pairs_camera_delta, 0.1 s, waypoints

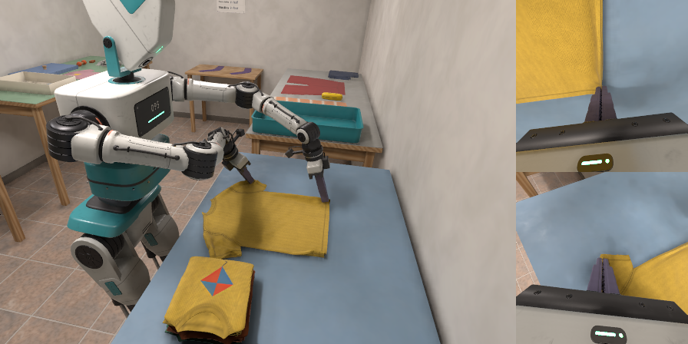R -34 30 1328, 40 57 72, 64 39 -67, 3. L 244 94 1205, 29 87 40, 21 -47 86, 2. Base. Camera 691, 3 -87 -49

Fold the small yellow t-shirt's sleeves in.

R: position x=+0 y=-16 z=-12 rotation rx=+1.7 ry=+3.7 rz=+3.9 grip=-1 | L: position x=+1 y=-5 z=-4 rotation rx=+0.0 ry=+0.0 rz=+0.0 grip=-1 | base forward=+0 left=+0 turn_left=+0.0
